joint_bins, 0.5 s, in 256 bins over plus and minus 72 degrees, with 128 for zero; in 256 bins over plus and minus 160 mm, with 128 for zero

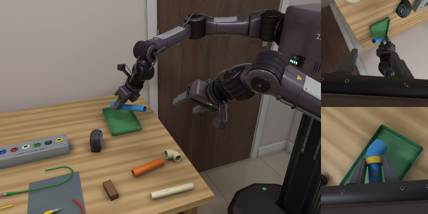R joints 87 45 -97 67 -67 -32 -13, 666 -425 875, 39 -44 -81, -83 -55 -10, 31. L joints 67 28 -51 90 -68 -1 24, 568 -54 1027, 19 -77 -61, 84 -19 51, 65. Torso joints 680. Camera 957 535 1407, -40 -78 -48, -89 46 0

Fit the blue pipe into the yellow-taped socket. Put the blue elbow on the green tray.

120 96 124 77 118 118 140 1 128 128 128 128 128 128 128 150 128
